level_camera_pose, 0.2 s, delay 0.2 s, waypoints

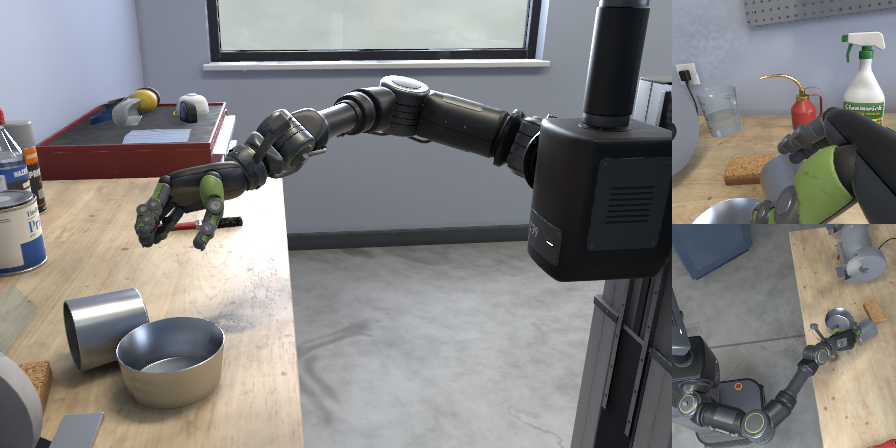R -203 274 695, -14 62 -77, -99 -15 6, 54, tips 16 15 114, 25 84 114, 7 86 114, -11 86 111, -28 83 97. Camera 435, 0 35 94, 100 0 0
R449569424486562423401485506054t500500500i500500500m500500500r500500500l500500500

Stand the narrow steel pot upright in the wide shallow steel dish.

R447570424481560422402490516066t500492500i500510499m500508500r500507500l500507498
